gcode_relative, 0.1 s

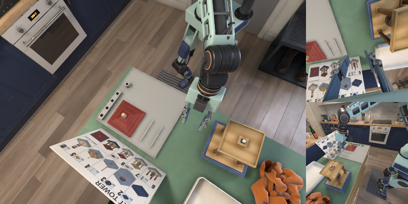R 525 396 256, 31 13 -94, -40 92 0, 50. Base. Camera 679 473 879, -13 -35 -93, -78 62 -13

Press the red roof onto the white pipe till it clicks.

G91 G1 X11.9 Y-18.3 Z-4.0 A0.1 B0.0 C-0.5 S50.4
